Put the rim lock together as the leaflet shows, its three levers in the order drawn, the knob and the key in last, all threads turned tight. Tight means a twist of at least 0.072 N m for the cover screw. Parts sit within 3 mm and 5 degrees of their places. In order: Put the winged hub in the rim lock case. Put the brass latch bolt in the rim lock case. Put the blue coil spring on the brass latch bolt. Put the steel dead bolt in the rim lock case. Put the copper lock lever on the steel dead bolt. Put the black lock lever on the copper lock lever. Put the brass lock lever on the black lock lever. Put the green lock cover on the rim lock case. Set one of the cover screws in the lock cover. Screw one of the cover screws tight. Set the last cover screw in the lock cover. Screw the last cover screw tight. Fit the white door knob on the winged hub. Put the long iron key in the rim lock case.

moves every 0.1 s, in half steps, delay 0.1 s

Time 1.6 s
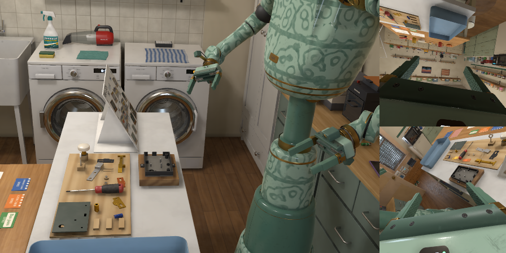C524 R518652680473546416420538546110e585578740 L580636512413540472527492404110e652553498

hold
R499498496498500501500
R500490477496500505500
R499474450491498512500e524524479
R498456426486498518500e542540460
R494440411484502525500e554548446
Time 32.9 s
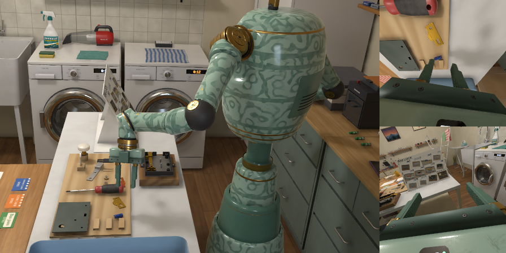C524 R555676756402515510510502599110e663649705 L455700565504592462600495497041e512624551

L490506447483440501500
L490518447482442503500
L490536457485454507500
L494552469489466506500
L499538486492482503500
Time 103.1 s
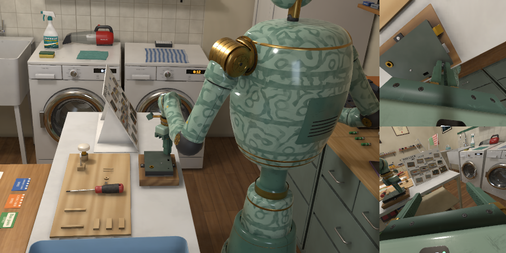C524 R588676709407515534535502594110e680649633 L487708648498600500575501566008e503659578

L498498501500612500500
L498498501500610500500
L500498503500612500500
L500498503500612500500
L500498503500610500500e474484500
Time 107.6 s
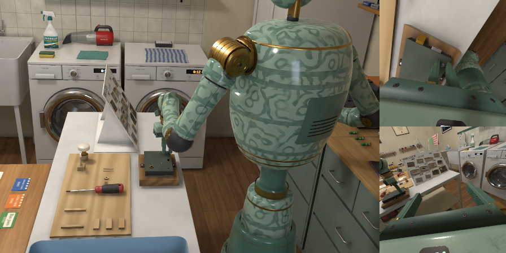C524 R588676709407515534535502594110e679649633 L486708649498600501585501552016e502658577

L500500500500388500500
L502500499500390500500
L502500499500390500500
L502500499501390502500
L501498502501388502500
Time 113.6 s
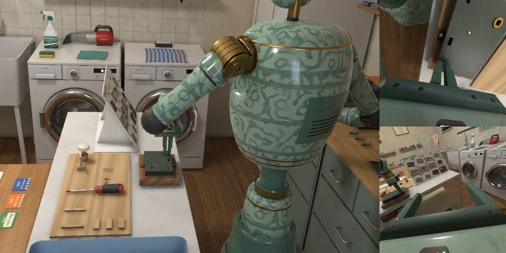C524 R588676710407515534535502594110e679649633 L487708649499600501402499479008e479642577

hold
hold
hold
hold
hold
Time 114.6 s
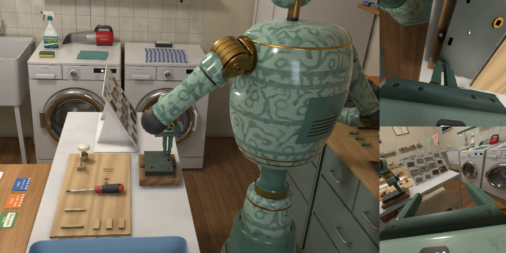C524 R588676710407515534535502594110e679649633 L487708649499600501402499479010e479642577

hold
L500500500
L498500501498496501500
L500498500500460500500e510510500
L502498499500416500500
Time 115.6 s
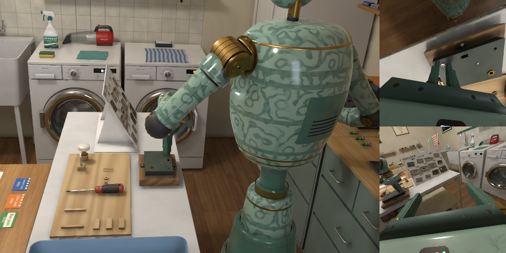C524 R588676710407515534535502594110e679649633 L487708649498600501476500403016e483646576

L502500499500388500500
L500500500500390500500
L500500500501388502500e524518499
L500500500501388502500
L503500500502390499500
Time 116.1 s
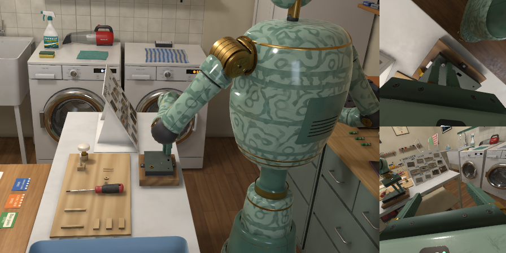C524 R588676709407515534535502594110e680649633 L487708649498600501577502436016e489651576

L500500500500390500500
L500500500500388500500e532520503
L500500500500388500500
L502500499500390500500
L502500499501390502500
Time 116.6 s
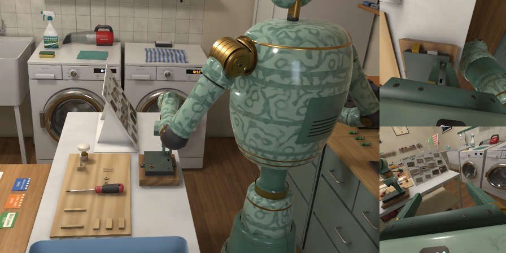C524 R588676710407515534535502594110e679649633 L487708649499600501595501532016e496656576

L500498500501388502500e543522507
L500498500500388500500
L501500502500390500500
L502500499500390500500
L502500499500390500500
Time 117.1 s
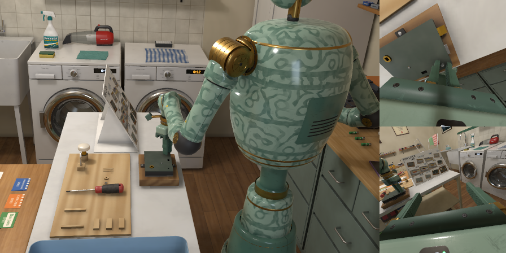C524 R588676710407515534535502594110e679649633 L487708649499600501533500594016e508661579

L501500502501388502500
L501500502501388502500
L501498502500390500500
L502500499500396500496
L500500500500430500500
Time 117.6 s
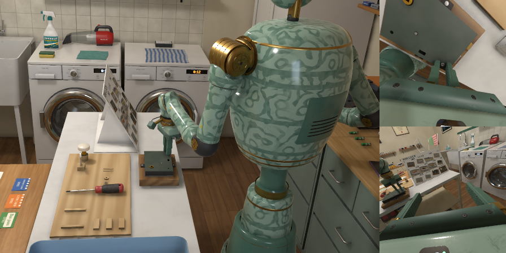C524 R588676710407515534535502594110e679649633 L487708649499600501432499574012e525664587

L500500500
L498500501500496503500
hold
hold
L500498500500500500488
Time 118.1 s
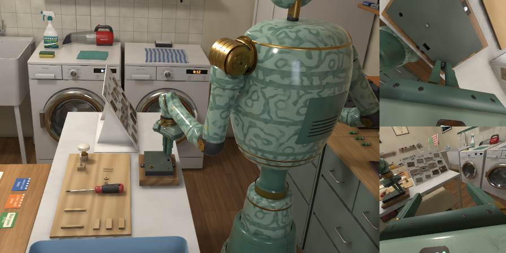C524 R588676710407515534535502594110e679649633 L487708649498600501428498570012e527664588

hold
L500500500
hold
L500500500500506500500
L500500500500542500500e472500484
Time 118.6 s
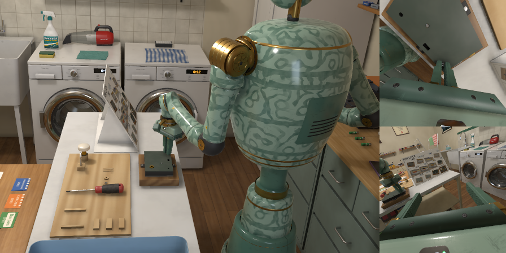C524 R588676709407515534535502594110e679649633 L487708649498600501429498571008e527664588

L500500500500582500500
L500500500500606500500
L499500498500612500500e432486467
L497500500500612500500
L498500501500612500500
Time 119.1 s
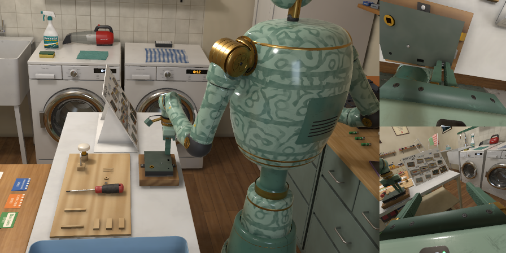C524 R588676709407515534535502594110e680649633 L487708649499600501510499599008e512662580

L498500501498612501500
L498500501498612501500
L498500501500612500500
L498500501500612500500
L500500503500612500500
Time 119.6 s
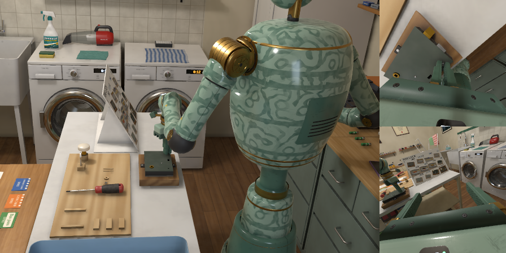C524 R588676709407515534535502594110e679649633 L487708648498600501590501543008e498657576

L500500503500612500500
L500500503500612500500
L500500503500612500500e473484501
L500500503500612500500
L500500503500612500500
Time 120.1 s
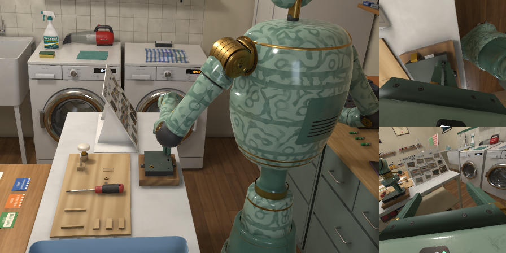C524 R588676709407515534535502594110e680649633 L486708648498600501584502446008e490652576

L502500503500612500500
L501500502500612500500
L501500502499612498500e484486502
L501500502499612498500
L503500500500610500500
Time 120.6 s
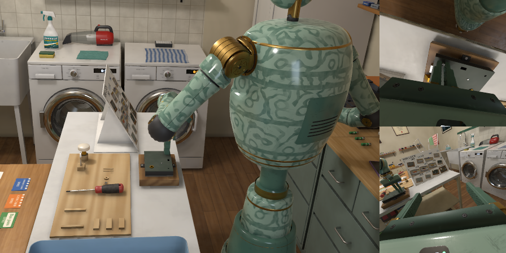C524 R588676709407515534535502594110e679649633 L486708649499600501488501401008e484647576

L503500500500610500500
L503500500498612501500
L502498499497612500500e487490503
L502498499499612498500
L502498499499606498500
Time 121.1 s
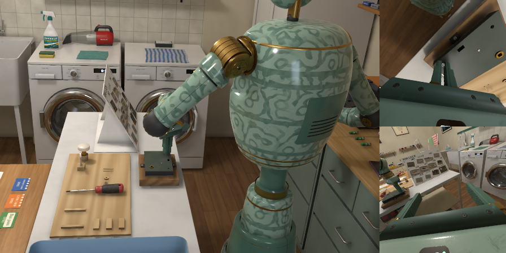C524 R588676710407515534535502594110e680649633 L487708649498600501414499450008e480644577

L500498497500570500500
L500498497500528500500
hold
hold
hold
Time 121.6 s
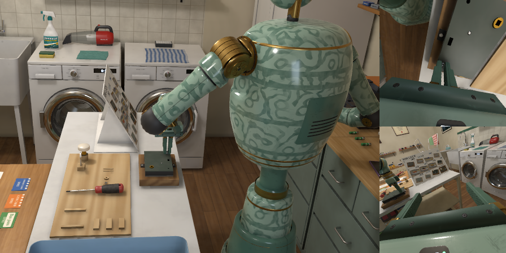C524 R588676710407515534535502594110e680649633 L487708649499600501402499479008e479642577

hold
hold
hold
hold
hold
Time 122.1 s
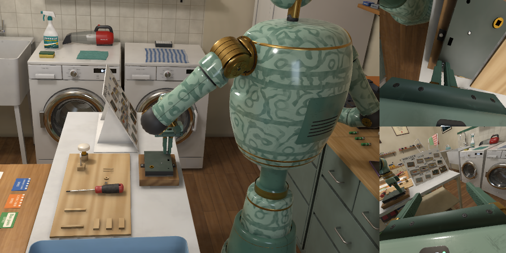C524 R588676710407515534535502594110e680649633 L487708649499600501402499479008e479642577

hold
hold
hold
hold
hold
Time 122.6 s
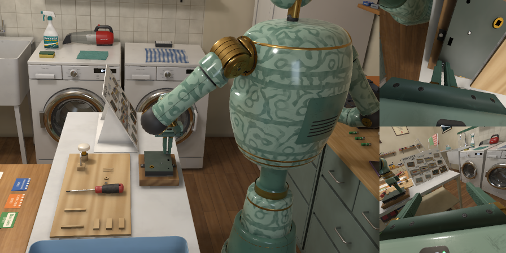C524 R588676710407515534535502594110e680649633 L487708649499600501402499479008e479642577

hold
hold
hold
hold
hold
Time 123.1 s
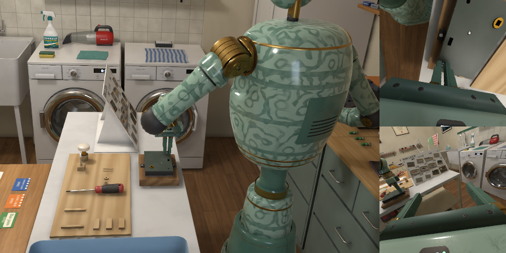C524 R588676710407515534535502594110e680649633 L487708649499600501402499479008e479642577

hold
hold
hold
hold
hold
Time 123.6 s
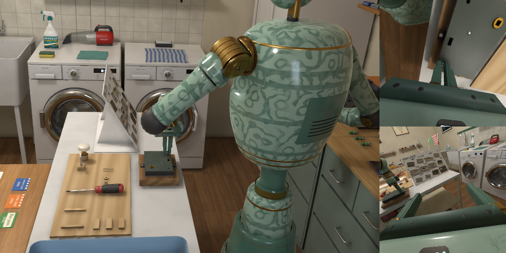C524 R588676710407515534535502594110e680649633 L487708649499600501402499479008e479642577

L500498497498500501510
L500498497498500501508
hold
L497500500500498500500
L498500501500488500500
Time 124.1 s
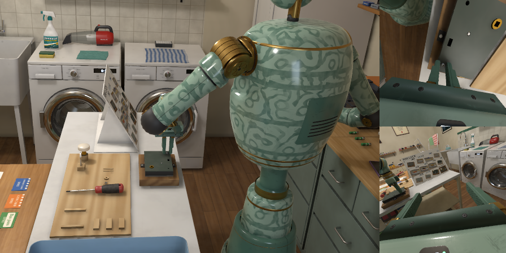C524 R588676709407515534535502594110e680649633 L487708649498600501402499479016e479642577

L500500500500450500500
L502498499502410499500
L500498500502392499500e516514495
L500498500500388500500
L500500500500388500500
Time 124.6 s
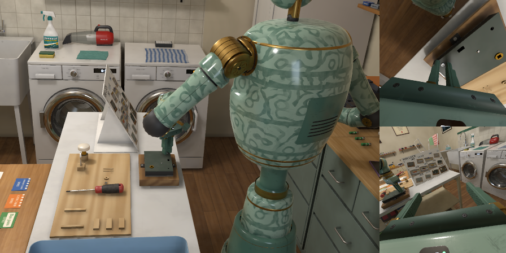C524 R588676709407515534535502594110e680649633 L487708649499600501443500418016e481645577

L500500500501390502500
L500500500501390502500e520518497
L502500499500388500500
L502500499500388500500
L500500500500388500500
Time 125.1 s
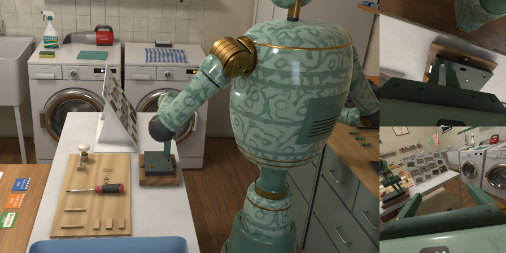C524 R588676710407515534535502594110e680649633 L487708649499600501540501408016e486649576

L500500500500390500500e526518500
L500500500500390500500
L500498500500388500500
L500500500500388500500
L500500500501390502500e532520503
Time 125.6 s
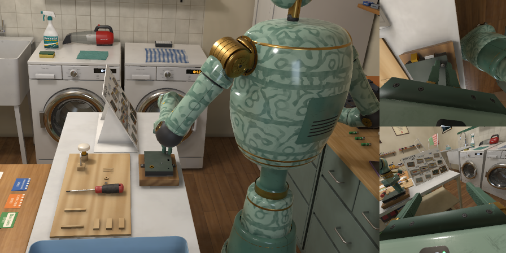C524 R588676710407515534535502594110e679649633 L486708649499600501599501486016e492653576

L503500500501390502500
L502498499500388500500
L500500500500388500500
L500500500500390500500
L500500500500390500500e550522512
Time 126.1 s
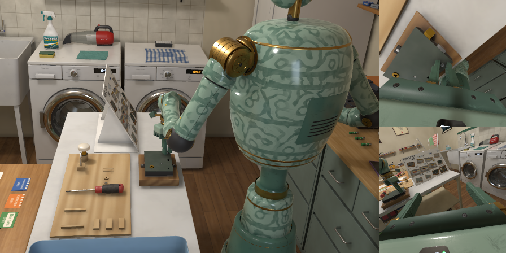C524 R588676710407515534535502594110e679649633 L487708649499600501564500577016e502658577

L502500499500388500500
L503500500501388502500
L501498502501390502500
L500500500500390500500
L500500500500390500500
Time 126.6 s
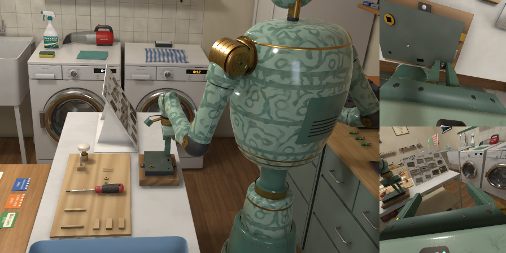C524 R588676709407515534535502594110e679649633 L486708649499600501459499591016e517663583

L502500499500400500496
L503500500501438502500
L500500500500478503500
hold
hold
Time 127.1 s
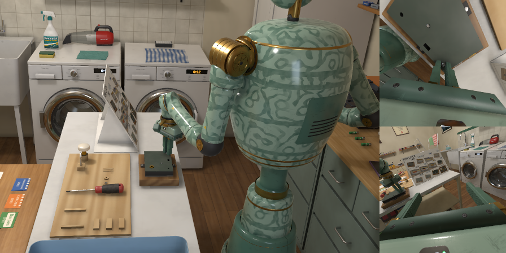C524 R588676709407515534535502594110e679649633 L487708649498600501428498569012e525664587

L500500500500502500488
hold
hold
L500500500500528500500e479498489
L500500500500572500500
